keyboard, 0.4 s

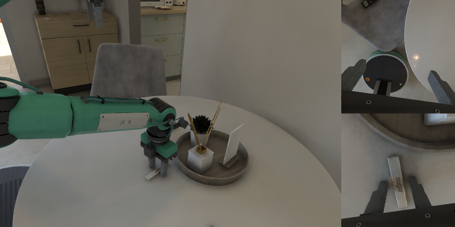R -13 545 528, 0 100 0, 73 0 -68, 40. L -283 193 950, 0 100 0, 50 0 -87, 110. Camera 1308, 3 54 84, 100 -5 0

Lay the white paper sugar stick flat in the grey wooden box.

R> r1 x25
